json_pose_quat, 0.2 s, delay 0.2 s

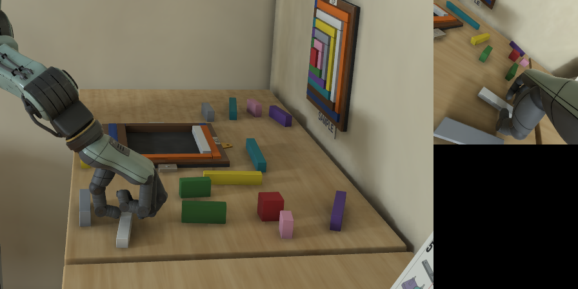R 501 -12 3, 0 0 -100, 76 65 0, 13, tips 22 34 129, 23 80 131, 8 52 89, -13 48 80. Base. Camera 1295 -821 542, -57 75 -33, 79 61 5
{"arm": {"position": [0.501, -0.012, 0.003], "rotation": [0.002, 0.417, 0.909, 0.000], "gripper": 0.013, "thumb": [0.022, 0.034, 0.129], "index": [0.023, 0.080, 0.131], "middle": [0.008, 0.052, 0.089], "ring": [-0.013, 0.048, 0.080]}, "base": [0.000, 0.000, 0.000]}

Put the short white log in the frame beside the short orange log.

{"arm": {"gripper": 0.005, "thumb": [0.022, 0.039, 0.129], "index": [0.024, 0.073, 0.131], "middle": [0.007, 0.053, 0.088]}}
